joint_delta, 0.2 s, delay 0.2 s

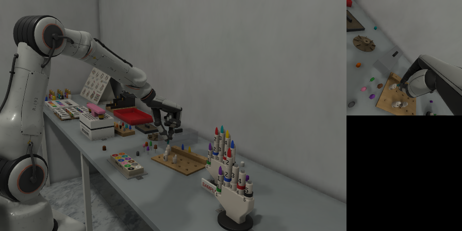R joints -1 11 107 -52 37 38, 685 -62 95, 1 -19 -98, 94 -32 7, 0, tips 21 57 176, 23 76 178, 9 64 89, -14 61 79, -31 60 72. Torso joints 353. Base. Camera -328 -705 508, 82 50 -26, 53 -85 2

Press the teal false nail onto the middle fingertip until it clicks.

R485505521418498595501t501508498i501491497m500500500r500500500l501500500 B500500500
